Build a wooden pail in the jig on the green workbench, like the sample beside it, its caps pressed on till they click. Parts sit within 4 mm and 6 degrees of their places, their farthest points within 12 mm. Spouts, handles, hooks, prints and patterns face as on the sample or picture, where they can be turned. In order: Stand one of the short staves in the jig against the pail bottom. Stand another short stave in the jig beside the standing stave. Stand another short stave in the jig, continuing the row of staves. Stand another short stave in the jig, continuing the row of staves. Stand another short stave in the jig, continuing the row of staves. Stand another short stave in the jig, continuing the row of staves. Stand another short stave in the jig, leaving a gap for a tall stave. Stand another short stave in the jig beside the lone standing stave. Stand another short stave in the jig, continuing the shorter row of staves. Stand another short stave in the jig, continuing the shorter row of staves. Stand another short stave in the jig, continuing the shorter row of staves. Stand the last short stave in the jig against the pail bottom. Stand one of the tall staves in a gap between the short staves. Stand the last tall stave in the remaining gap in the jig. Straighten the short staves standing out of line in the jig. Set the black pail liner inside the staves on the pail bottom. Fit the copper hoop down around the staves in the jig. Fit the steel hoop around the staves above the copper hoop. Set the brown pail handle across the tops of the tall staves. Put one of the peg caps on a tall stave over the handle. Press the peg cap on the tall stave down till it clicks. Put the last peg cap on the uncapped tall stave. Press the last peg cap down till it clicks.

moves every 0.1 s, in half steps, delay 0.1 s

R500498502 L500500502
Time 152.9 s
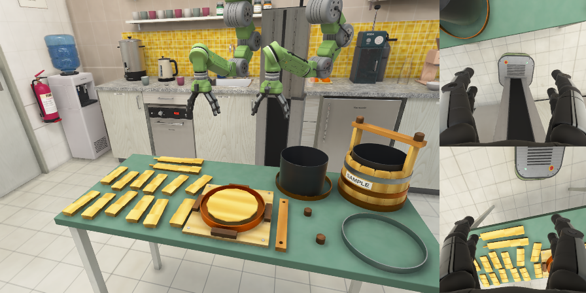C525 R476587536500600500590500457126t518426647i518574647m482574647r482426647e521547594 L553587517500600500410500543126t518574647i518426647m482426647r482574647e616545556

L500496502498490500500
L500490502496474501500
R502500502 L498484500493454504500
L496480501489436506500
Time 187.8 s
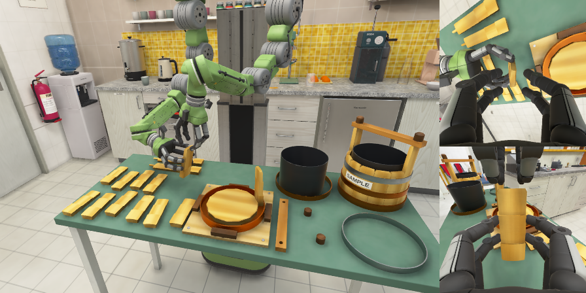C525 R464608451578526444442500419038t518473647i518527646m482527646r482473646e457556541 L471588447479597515578525443034t518525647i518475647m482475647r482525647e533546494

hold
hold
hold
L497518503502500502500t500494500i500505500m500505500r500495500
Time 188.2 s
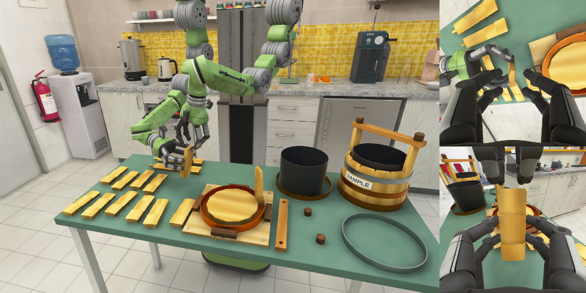C525 R465608451578526444442500419038t518473647i518527646m482527646r482473646e457556541 L471588446479597515578525443034t518525647i518475647m482475647r482525647e533546494

L491534504505500503500
L493532504503502503500t500494500i500505500m500505500r500495500
L497518503t500494500i500505500m500505500r500495500
L501508504t500494500i500505500m500505500r500495500
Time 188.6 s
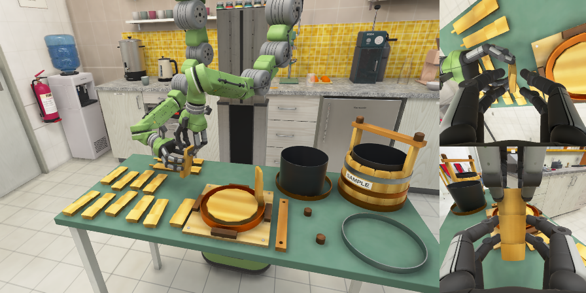C525 R465608451578526444441500419038t518473647i518527646m482527646r482473646e457556541 L470593447478596517578528443023t518519647i518480647m482479647r482520647e533547494

Lt500494500i500505500m500505500r500495500
Lt500494500i500505500m500505500r500495500
Lt500494500i500505500m500505500r500495500
Lt500499499i500505500m500505500r500495500
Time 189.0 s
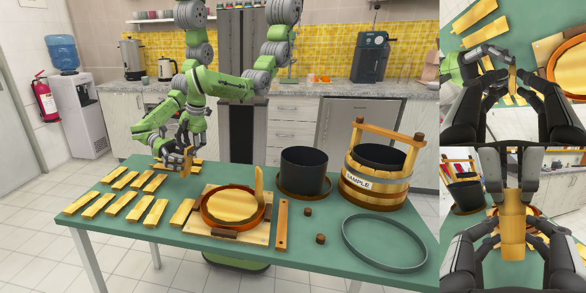C525 R465608451578526444442500419038t518473647i518527646m482527646r482473646e457556541 L470594447478596517577528443011t518512647i518485647m482485647r482515647e533548494

Li500505500m500505500r500495500
Li500500499m500501500r500498500
Lt500493498i500505498m500505498r500495498
Lt500489497i500509496m500509496r500490495
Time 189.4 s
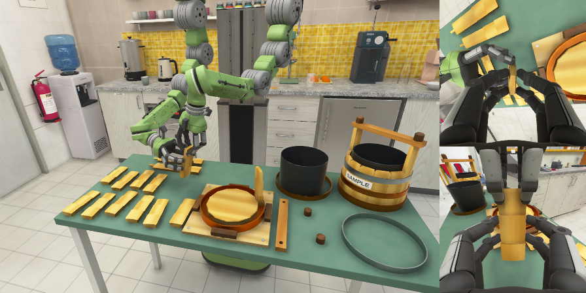C525 R465608451578526444442500419038t518473647i518527646m482527646r482473646e457557541 L470594447478596517577528443010t518513647i518487647m482487647r482513647e533548494

Rt500508497i500488496m500488497 Lt500487496i500514495m500514494r500486494
Li500514494r500487494
Lm500514494
R502500502t500506499i500491498m500491498r500509498 Lt500490496
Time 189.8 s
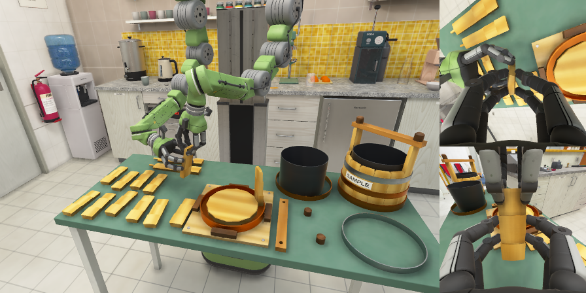C525 R465608451578526444442500419038t518473646i518527646m482527646r482473646e457556541 L470594447478596517577528443007t518510647i518487647m482488647r482511646e533548494

Rt500502500i500497500m500497500r500503500
Rt500499500i500501500m500501500r500499500
Rt500499500i500501500m500501500r500499500
Rt500498500i500502500m500502500r500498500
Rt500498500i500502500m500502500r500498500
Rt500497500i500503500m500503500r500497500
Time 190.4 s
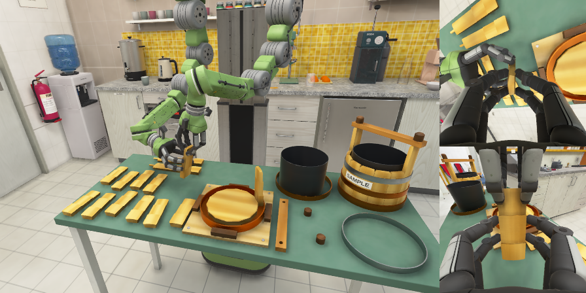C525 R465608451578526444442500419042t518471646i518529646m482529647r482471647e457557541 L470594447478596517577528443007t518510647i518487647m482488647r482511646e533548494

hold
Rr500498500
hold
R499496504t500499500r500499500 L504498499
R483492516m500501500 L515498493
R465488528498500502500 L528500486500502500500
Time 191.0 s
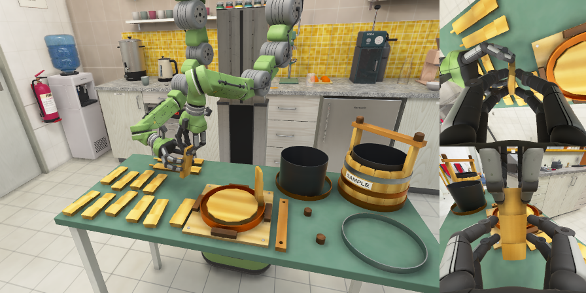C525 R464608451578526444442500419048t518468646i518532646m482532647r482468647e457556541 L470594447478596517577528443007t519510647i518487647m482488647r482511646e533548494

R457488530495496515500 L536500488496514501500
R457490526490492529500 L543500492492528502500
R464500520484484547500 L550498495486544501500
R470506513479476562500 L559500497482556502500
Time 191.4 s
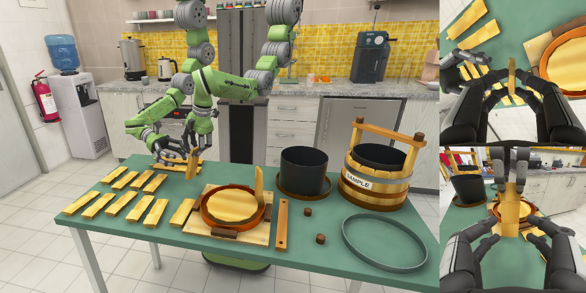C525 R456607457577532444444491418048t518468646i518532646m482533647r482468647e456556543 L476594444479596517571527435007t519510647i518487647m482488647r482511646e536548494

R473510508479468570500 L565500498482564502500
R473510506481464572500 L569500499484568500500
R473510506483460569500 L571500499483570498500
R473512506484454569500 L569502499483572498500
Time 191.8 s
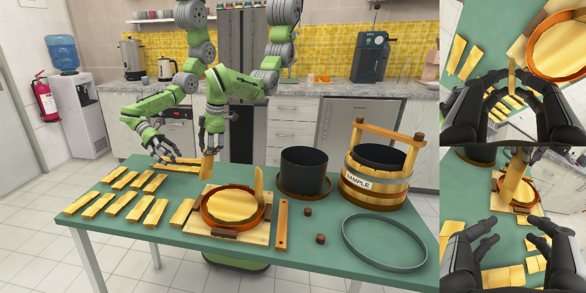C525 R449609459566558453475458413048t518467646i518532646m482533647r482468647e458555544 L489595443484598512536517408007t519510647i518487647m482488647r482511646e542549498

R471512506490450566500 L569502497485570497500
R471512506493448563500 L567500497487570497500
R473512506497444560500 L567500499489572496500
R473512506500440557500 L569502499489572494500
